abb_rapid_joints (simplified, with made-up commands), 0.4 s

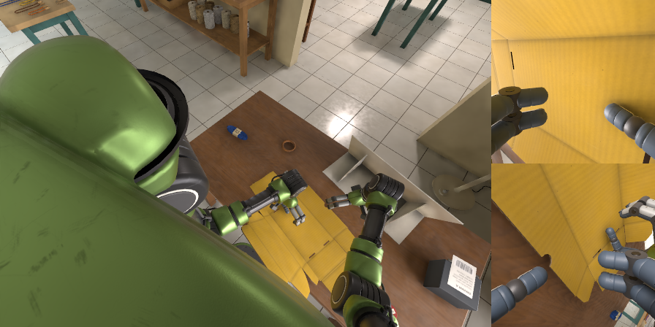R joints -14 18 75 4 -88 -129, 507 -25 858, -46 46 -76, -66 39 64, 47, tips 0 -33 130, 12 31 131, -12 31 131. L joints -17 -8 100 -4 -92 -90, 374 54 808, -17 -56 -81, 23 77 -59, 53, tips 0 38 130, 12 -31 131, -12 -32 130. Torso joints 692. Base. Camera 79 46 1680, 35 34 -88, 70 -72 0
T_ROB_R: MoveAbsJ [-14.1,18.3,75.2,4.4,-88.3,-129.2], v10, fine, tool0;
T_ROB_R: g_MoveTo 46.9;
T_ROB_R: Set_thumb [0.0,-32.8,129.5];
T_ROB_R: Set_index [11.5,31.2,130.9];
T_ROB_R: Set_middle [-11.5,31.2,130.9];
T_ROB_L: MoveAbsJ [-16.9,-8.0,99.7,-3.9,-91.7,-90.1], v10, fine, tool0;
T_ROB_L: g_MoveTo 52.9;
T_ROB_L: Set_thumb [0.0,38.5,130.3];
T_ROB_L: Set_index [11.5,-31.3,130.7];
T_ROB_L: Set_middle [-11.5,-31.7,130.3];
Set_torso [692.3];
Set_base [0.0,0.0,0.0];

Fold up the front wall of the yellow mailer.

T_ROB_R: MoveAbsJ [-17.7,24.3,58.9,5.2,-77.7,-131.4], v200, fine, tool0;
T_ROB_R: g_MoveTo 46.7;
T_ROB_R: Set_thumb [0.0,-33.0,129.6];
T_ROB_R: Set_index [11.5,31.2,130.8];
T_ROB_R: Set_middle [-11.5,31.3,130.8];
T_ROB_L: MoveAbsJ [-16.6,-8.3,98.1,-2.9,-90.6,-90.1], v30, fine, tool0;
T_ROB_L: g_MoveTo 56.6;
T_ROB_L: Set_thumb [0.0,43.2,132.3];
T_ROB_L: Set_index [11.5,-31.3,130.6];
T_ROB_L: Set_middle [-11.5,-31.9,130.3];
Set_torso [691.4];
Set_base [0.0,-0.1,0.0];
